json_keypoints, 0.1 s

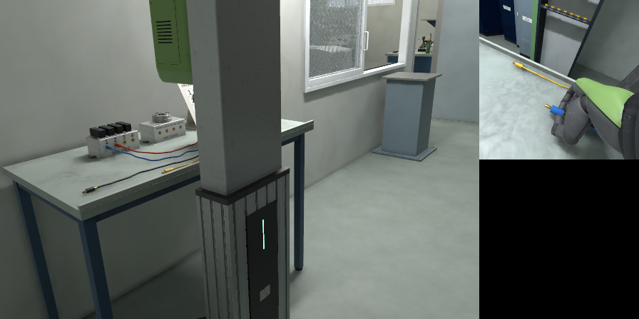R 393 -516 874, 3 -28 -96, -100 -4 -2, 3, tips 18 33 106, 18 59 108, 7 44 67, -10 40 59. Base. Camera -743 734 1343, 62 -71 -32, -76 -65 -4
{"arm": {"points": [388.7, -483.1, 988.9, 404.0, -516.0, 873.9, 381.2, -516.9, 873.4], "thumb": [17.9, 33.4, 106.2], "index": [18.2, 58.7, 108.0], "middle": [6.5, 43.8, 67.4], "ring": [-9.7, 40.3, 59.4]}, "base": [0.0, 0.0, 0.000]}

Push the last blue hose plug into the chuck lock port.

{"arm": {"points": [381.7, -478.4, 1000.6, 402.6, -517.0, 888.5, 382.7, -518.7, 887.1], "thumb": [18.0, 35.7, 105.1], "index": [19.0, 54.2, 106.4], "middle": [6.5, 43.7, 66.3], "ring": [-9.7, 41.3, 57.4]}, "base": [0.1, 0.0, 0.000]}
